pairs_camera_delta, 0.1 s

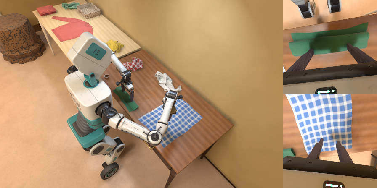R 190 173 1408, -4 64 77, 33 74 -59, 50. L -125 11 1680, -3 64 77, -59 -63 50, 128. Base. Camera 2118, 3 -64 -77

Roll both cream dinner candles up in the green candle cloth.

R: position x=+0 y=+0 z=+0 | L: position x=-4 y=+3 z=+0 rotation rx=+0.0 ry=-0.1 rz=+0.1 | base forward=+0 left=+0 turn_left=+0.0
